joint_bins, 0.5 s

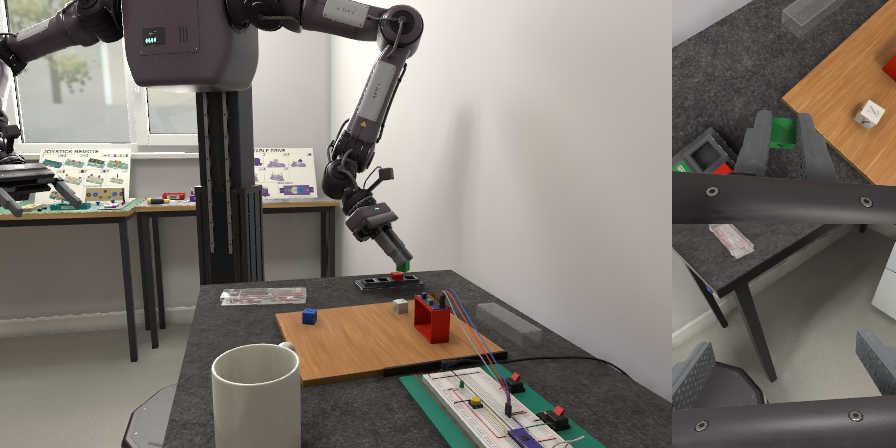R joints 30 72 -76 106 -21 24 -149, 357 -150 919, 13 83 -53, 99 -17 -1, 110. L joints -46 74 -26 103 20 -61 -51, 211 558 825, 21 68 -70, 96 -29 0, 19. Torso joints 857. Base. Camera 1080 678 1052, -94 -28 -18, -28 96 0

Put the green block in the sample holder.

128 128 128 128 128 128 128 255 113 72 199 125 68 92 157 0 128 128 128 128
